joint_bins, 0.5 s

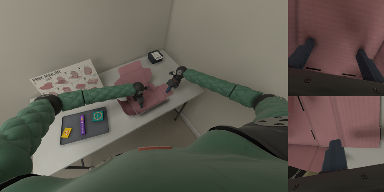R joints 24 54 -49 95 83 -70 7, 631 -342 50, -14 45 -88, 26 -85 -47, 0. L joints 53 19 -96 93 53 -76 8, 598 -86 15, 0 1 -100, -96 -29 0, 80. Torso joints 916. Base. Camera 128 -20 881, 51 -12 -85, -23 -97 0

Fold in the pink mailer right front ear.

99 144 145 130 181 135 89 0 128 128 128 128 128 128 128 185 128 128 128 128
